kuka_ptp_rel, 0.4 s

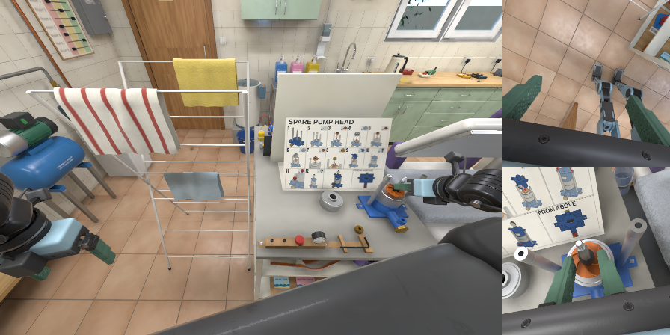R joints 79 110 -92 116 -125 29 44, 354 -613 137, 67 -19 -71, -27 -96 0, 30. L joints 89 69 -75 132 -89 96 -117, 321 295 180, 0 0 -100, 0 -100 0, 110. Torso joints 512. Base. Head -14 41. Camera 103 -21 565, 73 -18 -66, -25 -97 0

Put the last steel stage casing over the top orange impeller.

R: PTP_REL {A1 4.47, A2 5.35, A3 -3.22, A4 13.81, A5 -8.97, A6 7.43, A7 9.35}
L: PTP_REL {A1 -0.20, A2 -0.29, A3 -0.20, A4 -0.43, A5 -0.15, A6 -0.05, A7 -0.15}
